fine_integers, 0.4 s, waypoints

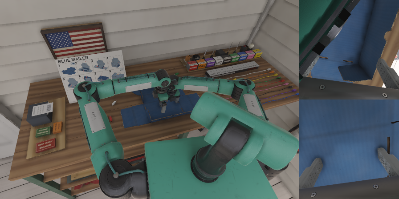R 600 -59 15, 3 0 -100, 17 -99 0, 106. L 525 24 120, -1 0 -100, -99 -16 1, 110. Base. Camera -65 179 893, 63 -10 -77, -13 -99 2
59976,-5866,1481,-31292,-2672,-398,10614,52532,2427,11955,23845,-20353,-67,11000,0,0,0

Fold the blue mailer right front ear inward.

59863,-6005,-408,-31517,-2796,-412,10700,47731,1522,7911,23794,-20310,-116,11000,0,-1,-1
